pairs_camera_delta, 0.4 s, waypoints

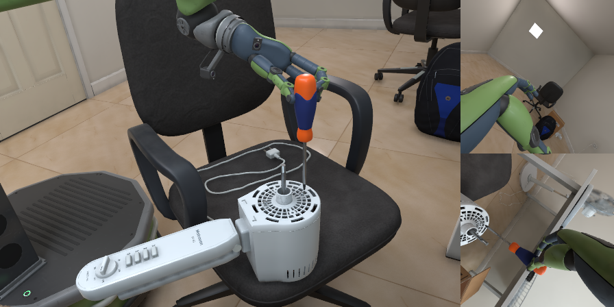R 87 -97 552, 21 62 -75, 96 1 27, 21, tips 27 49 145, 24 87 145, 6 82 147. L -295 -662 1097, 98 21 0, -13 62 -77, 118, tips 15 27 141, 23 -110 144, 6 -110 144. Camera 987, -10 -85 -52

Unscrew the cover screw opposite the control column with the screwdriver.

R: position x=+1 y=+1 z=+10 rotation rx=+1.6 ry=+12.7 rz=+7.3 grip=-14 thumb thumb_x=+0 thumb_y=+40 thumb_z=-15 index index_x=-1 index_y=-23 index_z=-4 middle middle_x=+0 middle_y=-16 middle_z=-5 | L: position x=+0 y=+0 z=+0 rotation rx=+0.0 ry=+0.0 rz=-0.1
